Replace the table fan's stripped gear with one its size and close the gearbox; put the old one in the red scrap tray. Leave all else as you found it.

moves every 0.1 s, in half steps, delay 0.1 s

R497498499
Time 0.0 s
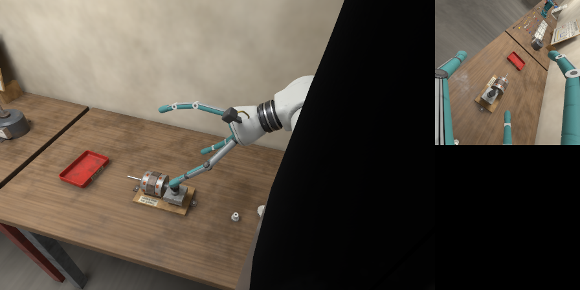C543 R489601350420558513508488599175t500404700i583548700m417548700e599629315

B500504500
B500513500
B499526500
B499539501
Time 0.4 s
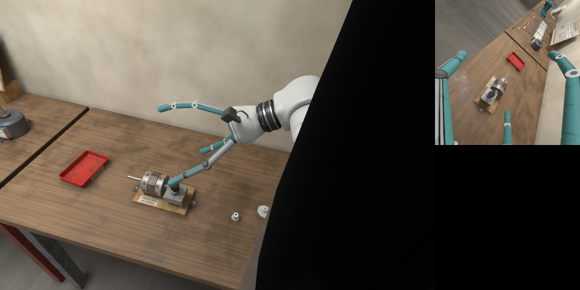C543 R488600351420558513508488599175t500404700i583548700m417548700e597629315

B499550501
B499558501
B498562500
B498564500
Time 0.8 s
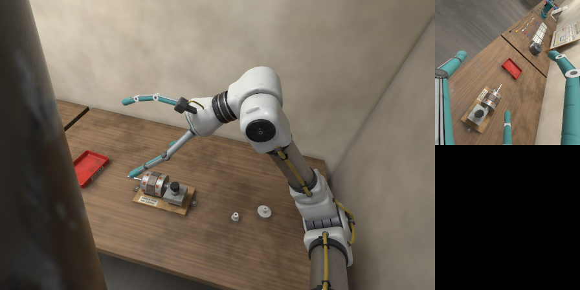C543 R460601356420559513507488599175t500404700i583548700m417548700e570628322

B498563501
B498560501
B498554501
B499547501
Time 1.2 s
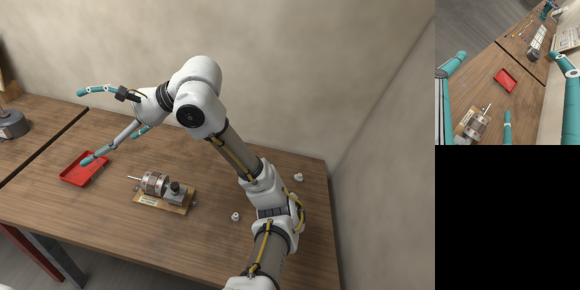C543 R437601361420559513507488599175t500404700i583548700m417548700e551628326

B499536501
B499524500
B500511500
hold
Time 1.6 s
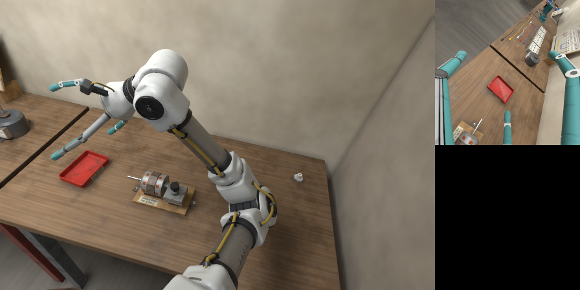C543 R423601364420559513507488599175t500404700i583548700m417548700e536629328

hold
hold
hold
hold
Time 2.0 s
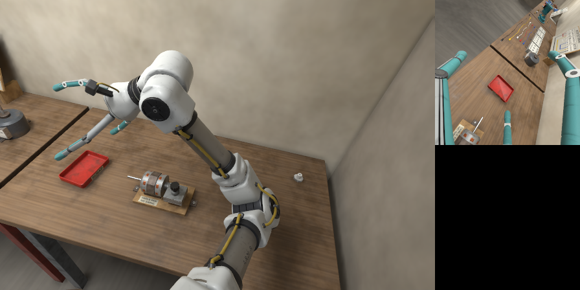C543 R426600364420558513507488599175t500404700i583548700m417548700e536629328

hold
hold
hold
hold
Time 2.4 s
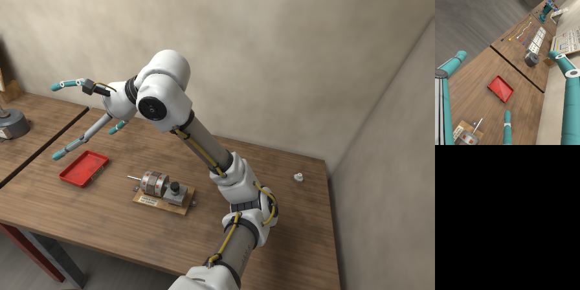C543 R424601364420558513507488599175t500404700i583548700m417548700e535629329

R503500497499502496500t500501500i499499500m501499500
R513504496496506493500t500507500i494497500m506497500
R527510492492510488500t500512500i490494500m510494500
R541514489486514483500t500511500i490495500m510495500
R553518488483520478500t500511500i491495500m509495500
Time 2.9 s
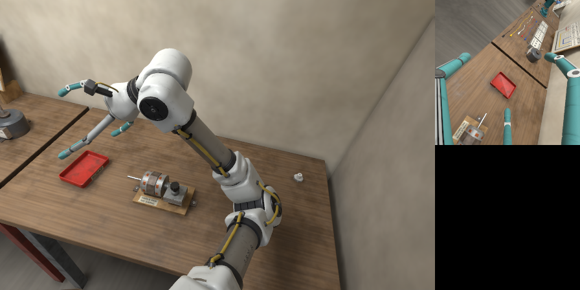C543 R428602363423562514510491599160t500414700i575543700m425543700e536627329

R563522487481524472500t500511500i491495500m509495500
R569526485480528471500t500511500i491494500m509494500
R571526484482528468500t500511500i491494500m509494500e553444481
R571526484482530468500t500511500i491494500m509494500e559434475
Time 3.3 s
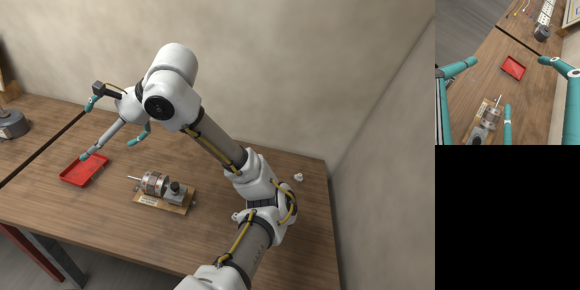C543 R440607361436575517524499597133t500428700i563537700m437537700e543621327

R569526485484530469500t500511500i490495500m510495500e566422469
R569526485485532471500t500510500i490495500m510495500e562422464
R569528485487532471500t500505500i494497500e557422461
R569526487487532471500t500519498i476486498m524486498e551426461
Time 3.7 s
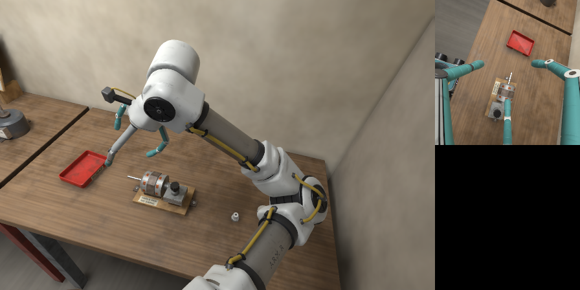C543 R454613359455587519543503590106t500441700i551530700m448530700e554608322

R569528485489532470500t500502500i498499500m502499500e544428461
R569528487490534469500t500498500e539434463
R569528485493534471500e534436462
R563526487494532473500e530438463
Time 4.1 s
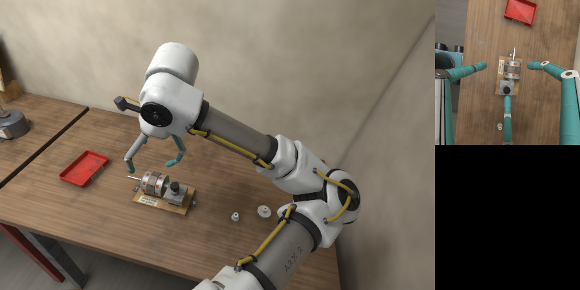C543 R469619357475595520560499580096t500445700i547527700m453527700e561594316

R557524488496530474500e527440464
R550520491497526478500e521450468
R539516490498522482500e514466477
R527512492498516488500
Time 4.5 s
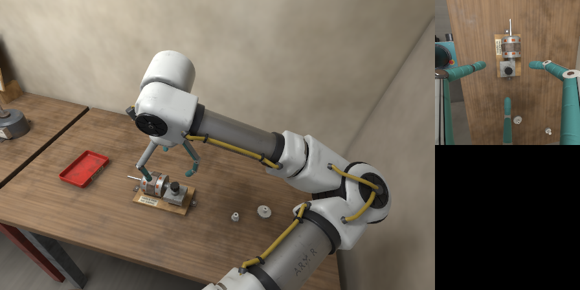C543 R480624355493598520573491568099t500444699i548528700m452528700e566583310

R517508495500510492500
R508504498
hold
hold
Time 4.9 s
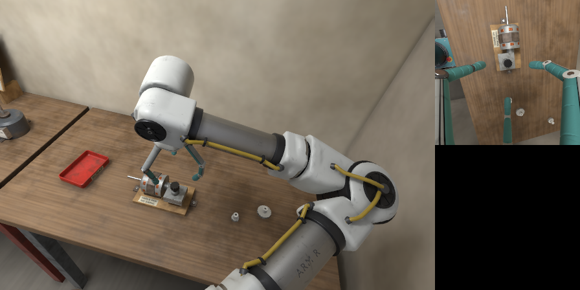C543 R484626354498598520576488564099t500444699i548528700m452528700e566581308

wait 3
R495496497
hold
R495496497
hold
hold
R496502501498504501500t500504500i497498500m503498500
R495508504496508501500t500510500i492495500m508495500e501490496
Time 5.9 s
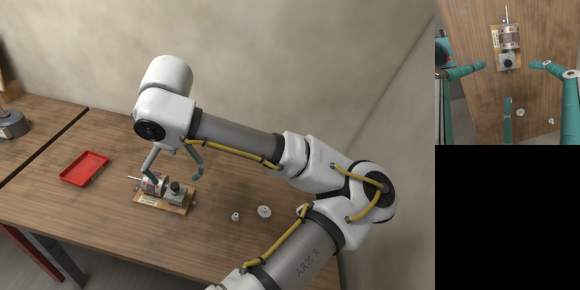C543 R484625354499598520576488564099t500444699i548528700m452528700e566581309

R495520510494516502500t500512500i490494500m510494500e501486496
R492528515492522502500t500512500i490494500m510494500e500492500
R493540519490530503500t500512500i490494500m510494500
R492546521487536504500t500512500i490494500m511494500
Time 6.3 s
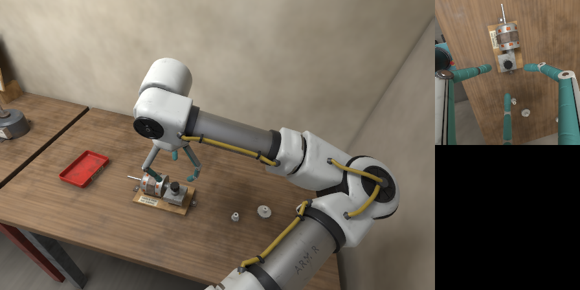C543 R483629356499599516583492556073t500458700i537522700m463522700e565579309

R494550521486540502500t500512500i489494500m511494500
R493550517486540502500t500501500i498499500m502499500
R493548513488538502500t500512497i485492496m514492496
R495544510488536502500t500503500i497498500m503498500
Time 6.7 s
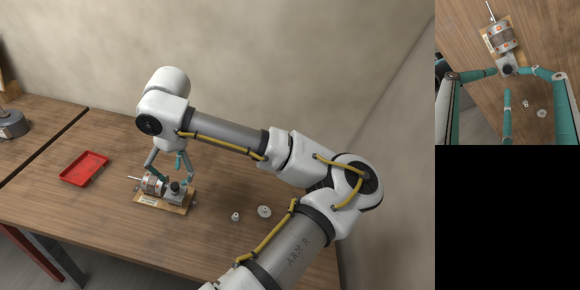C543 R482639359500600507594497535051t500468700i528516700m472516700e563582313

R497538505490532501500t500504500i497498500m503498500
R497532503492528500500t500511497i486492496m514492496
R496530501494518500500t500500501i500500501m499500500
R497532499t500497501i503502501
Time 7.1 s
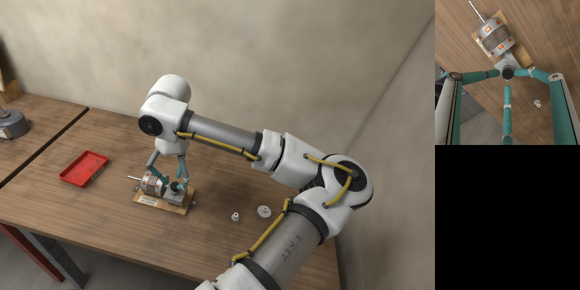C543 R482646360500600501599500516023t500481697i515509697m485509697e561586315

R497530499i509505503m491505503
R499526498
R497514499
hold
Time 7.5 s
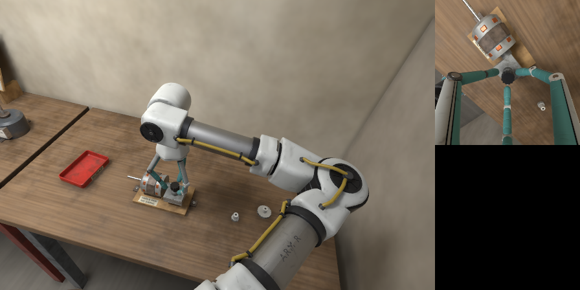C543 R482651360500600500599500514039t500474699i522513700m477513699e561589316

hold
hold
Rt500505500i495497500m504498500
hold
Rm504498500
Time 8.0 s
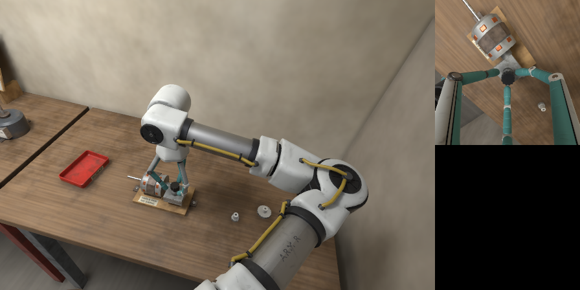C543 R482652360500600500599500514035t500476699i520512700m479512699e561589316

Rt500504500i495497500m504498500
Rt500504500m504498500
Rt500504500i499500500m504498500
Rt500505500m504498500
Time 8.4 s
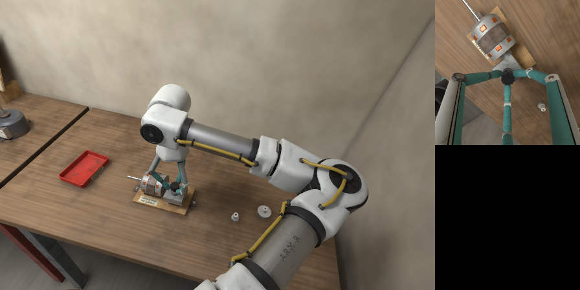C543 R482652360500600500599500514025t500481699i517510700m484509699e561589316

Rt500501500i498499499m501500500
Rt500510496i484490494m512493495
Rt500517493i474484489m522487490
R499500498500494500500t500519493i473484489m524486490
R499500498502486499500i475485489m523487490
R499500498502472499500
R499500498500458500500t500519493i474484488m525487489
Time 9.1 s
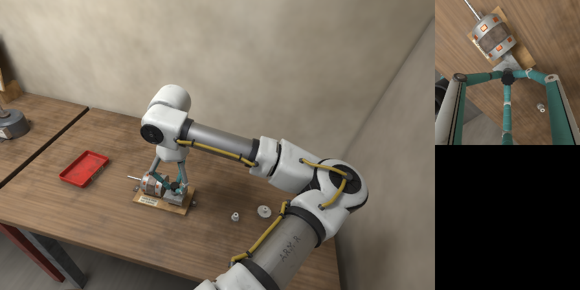C543 R482652360500600500598500518021t500483699i515509699m486508699e561589315

R499500498500436500500t500522492i471482486m528485487e503504497
R497498499499410498500t500525490i467480484m531483485
R497498499499388498500t500526490i466479483m533482484
R497498499500376500500
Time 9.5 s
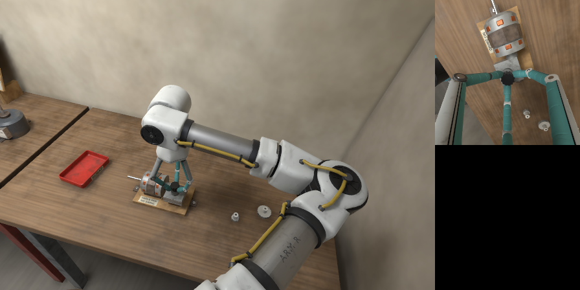C543 R482652360500600500586500551020t500484698i515509699m486508699e562590315

R499498498500374500500t500518494i475484489m524487490
R497498499500374500500t500517494i476484489m523488490e503510497
R497498499499372498500
R497498499499372498500
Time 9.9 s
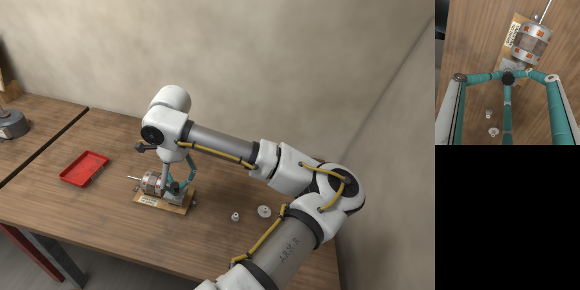C543 R482652360500600501528499596021t500484698i515509699m486508699e561592316

R497498499500372500500
R497498499498374501500
R497498497498374501500e503508497
R497498497499374498500
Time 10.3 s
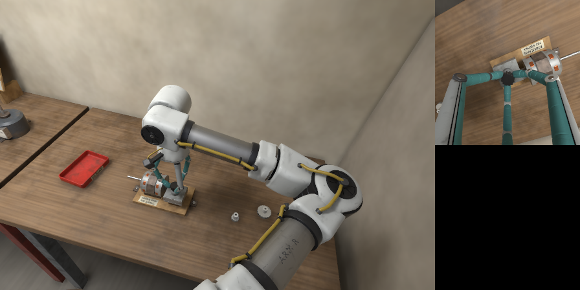C543 R482652360500600500452500588021t500484698i515509699m486508699e561594316

R497498497499372498500t500518494i475483489m526487489
R497498497499372498500t500521493i472481487m530485487
R497498497500372500500t500524491i469479485m533483485
R497498497500374500500t500525490i467478483m534483483
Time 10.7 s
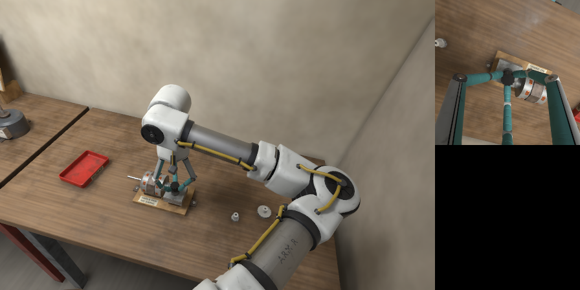C543 R482652360500600500404500529021t500484698i515510699m485508699e561595316

R497498497500374500500e503508497
R497498497499372498500m535483483
R497498497499372498500e505484496
R499498496500372500500e505478494
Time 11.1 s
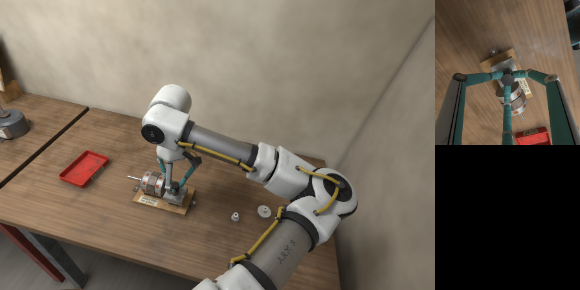C543 R482652360500600500411500454020t500484698i514509699m486508699e561597316

R499498496500374500500
R499498496500374500500
R499498496500374500500
R499498496499372498500e500508500
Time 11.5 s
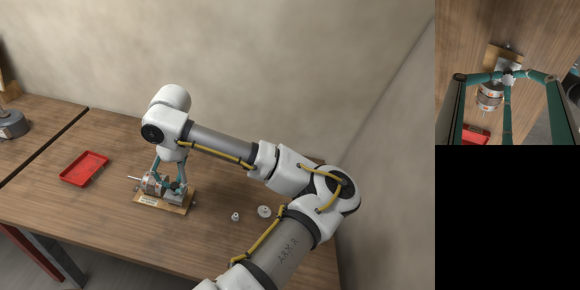C543 R482652360500600500469500405020t500484698i514509699m486508699e561595316

R499498496499372498500
R499498496500372500500
R499498496500374500500
R499498498500374500500e503508497
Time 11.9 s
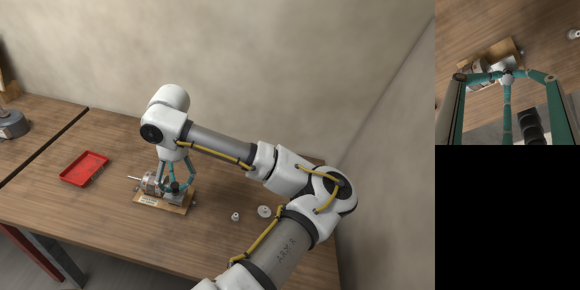C543 R482652360500600500544500410020t500484698i515508699m486508698e561596317

R499498498500396500500
R499498498500438500500
Rt500518494i475484489m525488490
Rt500517494i476485490m524489490
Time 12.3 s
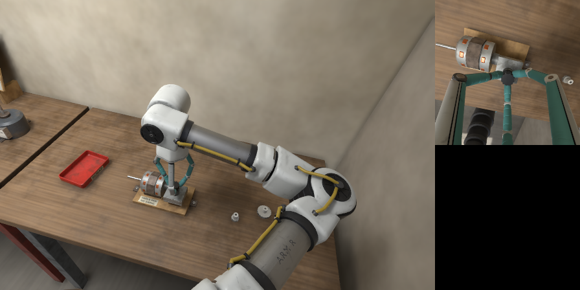C543 R482652360500600500589500454020t500484698i515508699m486508698e561597317

R499498498t500520493i473483488m527487488
Rt500518494i476485490m524489490
Rt500509498i488492496m512494496
Rt500501500i500500501m500500501
R497498499500502500500t500499500i501501500m499501500
R497498499500508500500t500499500i501501500m499501500
R497498499500536500500t500499499i501501499m499501499
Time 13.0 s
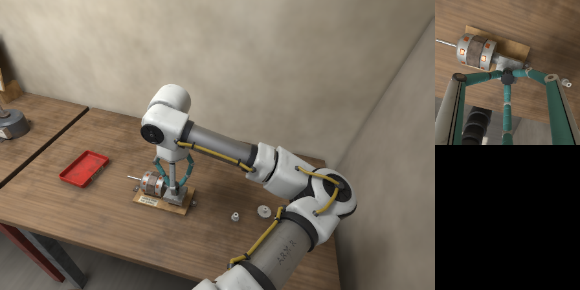C543 R482651360500600500590500456024t500481699i517509700m485509699e561597317

R497498499500576500500t500498500i502501500m498501500
R497498499502610499500t500497500m498501500
R497498499502628499500t500498500i502501500m498501500e506490494
R497498497500634500500i502501500m498501500
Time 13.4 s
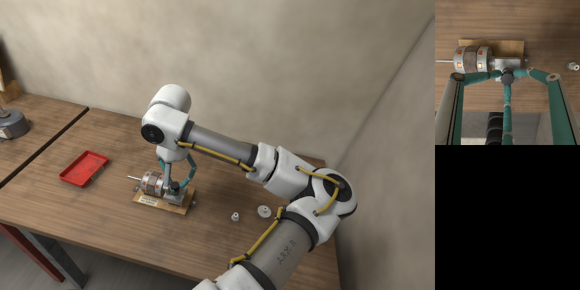C543 R482652360500600500567500426028t500479699i519510700m483510699e561597316

R497498497500636500500t500499500m498501500
R497498499500634500500t500499501i501501500m498501501
R497498499500634500500e503488497
R497498499500634500500t500499501
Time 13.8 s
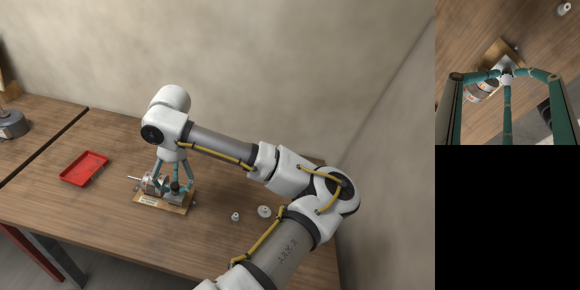C543 R482652360500600500492500400033t500477699i520511700m481511699e561595316

R497498499500636500500m499500500
R497496499500636500500
R497496499500634500500
R497498499500634500500e503488495
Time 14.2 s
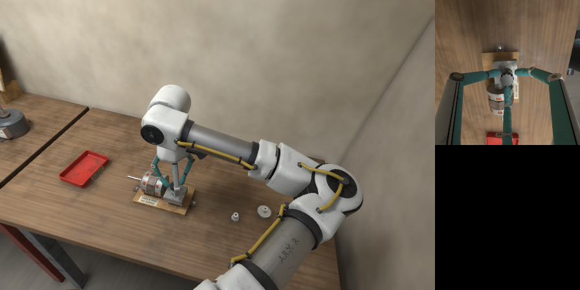C543 R482652360500600500421500439034t500476700i521512700m479512700e561593316

R497498499500634500500
R497498499500636500500
R497498499500634500500
R497498499500634500500e501488497
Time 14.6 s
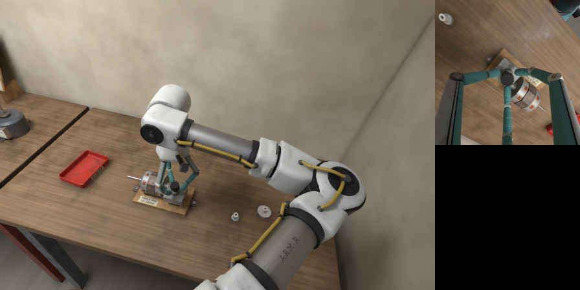C543 R482651360500600500401500516035t500476700i521512700m479512700e561591316

R497498499500634500500
R497498499502636499500
R497498499502636499500
R497498499500634500500e505488494
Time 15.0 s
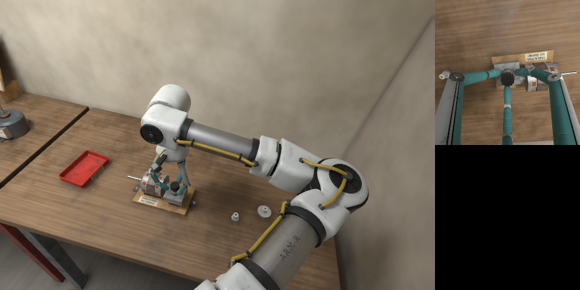C543 R482652360500600500444500583035t500476700i521512700m479512700e561589315

R497498497500634500500
R497496499500634500500
R497496499500636500500
R497498499500636500500e503488495
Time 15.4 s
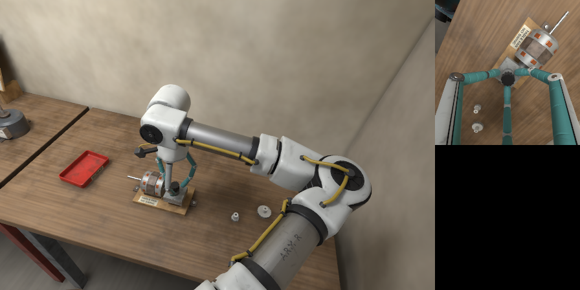C543 R482652360500600500523500597035t500476700i521512700m479512700e561586315

R497500499502634499500
R497498499502634499500
R497496499502634499500
R499498498500610500500
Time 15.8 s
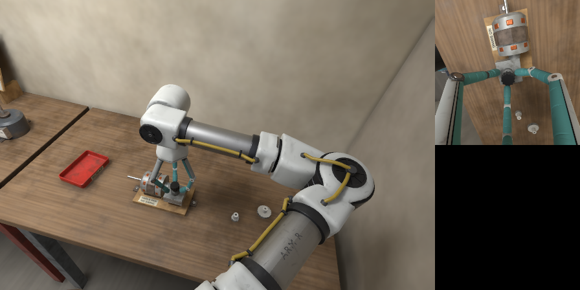C543 R482652360500600500587500549035t500476700i521512700m479512700e561584315

R499498498500566500500
R497498499
Re505492494
hold
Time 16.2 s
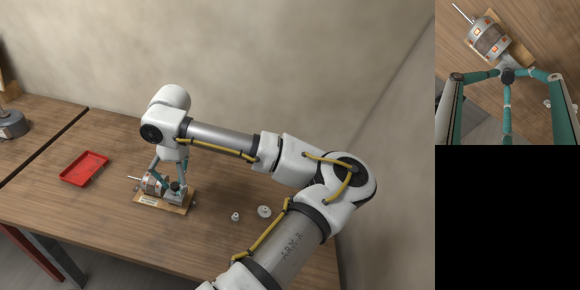C543 R482652360500600500600500502035t500476700i521512700m479512700e561583315

hold
hold
Rt500506500i495498500m505498500
R497500499
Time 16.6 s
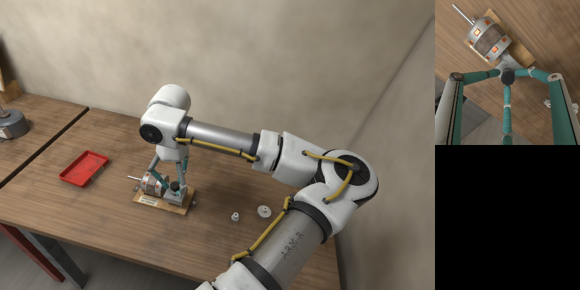C543 R482652360500600500600500502035t500476700i521512700m479512700e561582314

Rt500506500i495497500m505498500
R497500499500498500500t500506500i495497500m505497500
R497498499500490500500t500501500i500499500
R499498498500474500500t500503499i497498499m502499499
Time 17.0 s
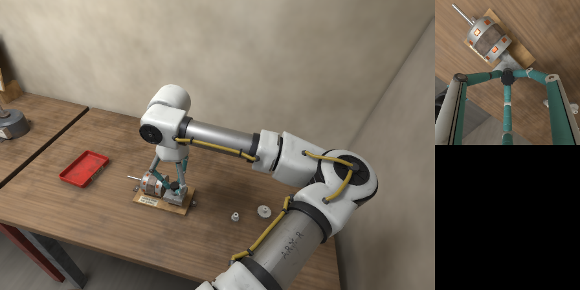C543 R482652360500600500600500502024t500482700i516510700m484509700e561582314

R499498498500438500500t500510496i488492495m511493495
R497498499500402500500t500518493i479487491m520489491
R497498499500378500500t500517494i481488492m518490493
R497498499500370500500
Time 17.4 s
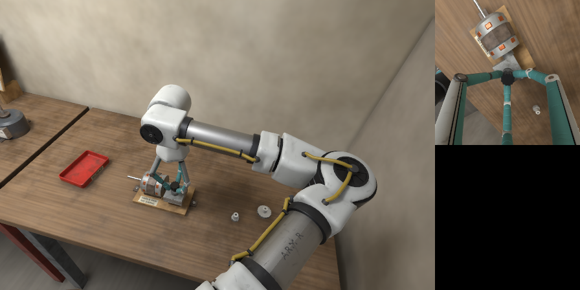C543 R482652360500600500594500534021t500483699i515510699m485508699e561584315

R497496499500368500500t500515495i482487493m518490493e504512499
R497496499500366500500
R497496499500366500500
R497496499500366500500
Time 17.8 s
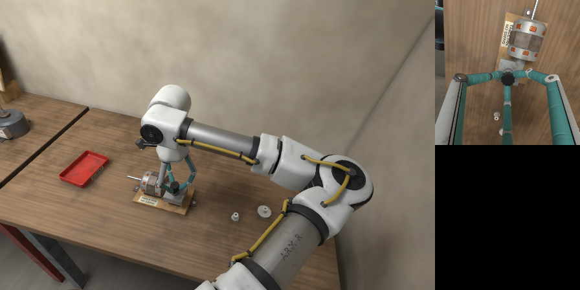C543 R482652360500600500542500591021t500484699i515510699m485508699e562586315

R497496497500366500500e502514499
R497496497500366500500m519491493
R497496497500366500500
R497496497500366500500t500516495i482485492m521490492e500512500
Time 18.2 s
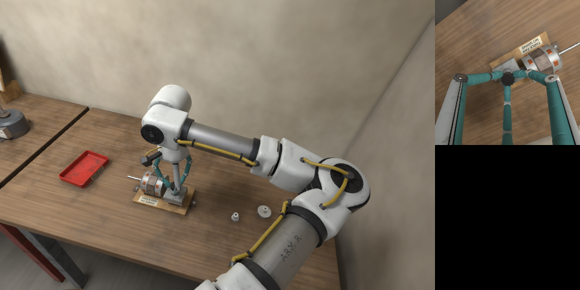C543 R482652360500600500462500593021t500484699i515510699m485508699e562588315

R495496497500366500500t500518494i479484491m523489491
R495496497499366498500t500520493i477482489m526487489
R497496497499366498500t500521492i476482488m527487488e502510499
R497496497500366500500
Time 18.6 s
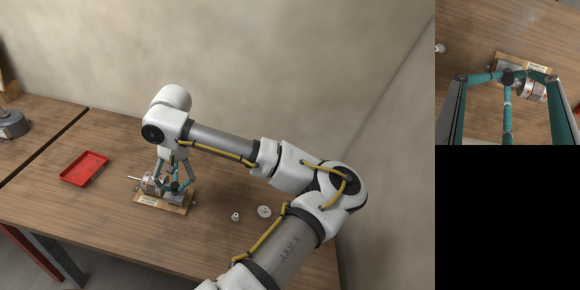C543 R482652360500600500407500536021t500484699i514510699m485508699e561591316

R497496497500366500500
R496496495500366500500
R496496495499366498500e502508499
R496496495499366498500
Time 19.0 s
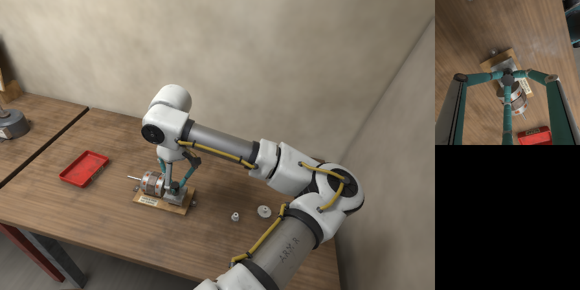C543 R482652360500600500410500456021t500484699i514509699m485508699e561593316

R496496495500366500500
R499496496500366500500
R499496496500366500500e503510497
R499496496499366498500
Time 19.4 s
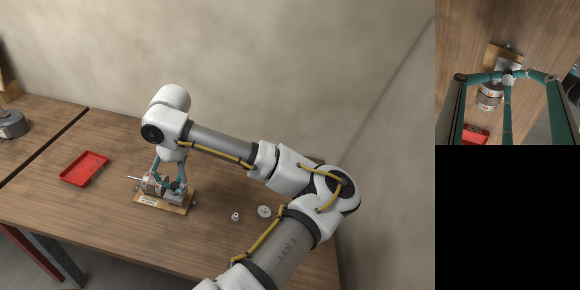C543 R482652360500600500470500405020t500483699i515509699m486508699e561595316

R499496496499366498500
R499496496500366500500
R499496496500366500500e503508497
R499496496500374500500
